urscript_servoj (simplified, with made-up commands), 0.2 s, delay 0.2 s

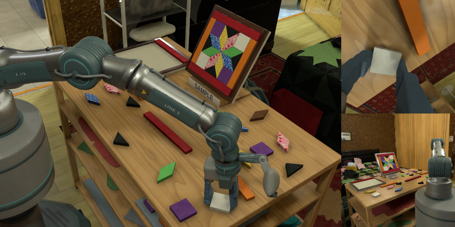R joints 69 65 48 1 56 86, 315 -740 20, 7 -16 -98, 40 -90 18, 54. Torso joints 79. Base. Camera -304 -1046 840, 60 52 -61, 66 -75 2
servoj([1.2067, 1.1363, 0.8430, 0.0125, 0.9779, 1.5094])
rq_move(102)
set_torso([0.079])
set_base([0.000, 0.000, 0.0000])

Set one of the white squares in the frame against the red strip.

servoj([1.2059, 1.1223, 0.8485, 0.0125, 0.9867, 1.5101])
rq_move(112)
set_base([0.000, 0.000, -0.0001])
